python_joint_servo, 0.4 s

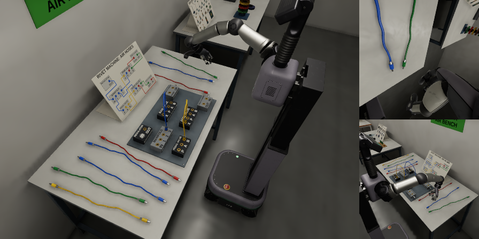R joints 110 19 21 61 -43 -103 80, 441 -243 138, -79 33 -53, -12 -91 -39, 16, tips 14 20 91, 14 59 92, 6 37 62, -8 34 55. Torso joints 830. Base. Camera 117 1070 1118, 24 -61 -76, -91 -41 4
arm.servo_j([1.922, 0.335, 0.364, 1.072, -0.742, -1.793, 1.393])
arm.gripper.move(0.016)
arm.move_thumb(0.014, 0.020, 0.091)
arm.move_index(0.014, 0.059, 0.092)
arm.move_middle(0.006, 0.037, 0.062)
arm.move_ring(-0.008, 0.034, 0.055)
torso.move(0.830)
base.move(0.000, 0.000, 0.000)

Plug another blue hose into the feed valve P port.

arm.servo_j([1.909, 0.226, 0.250, 1.311, -0.887, -1.569, 1.769])
arm.move_middle(0.006, 0.037, 0.061)
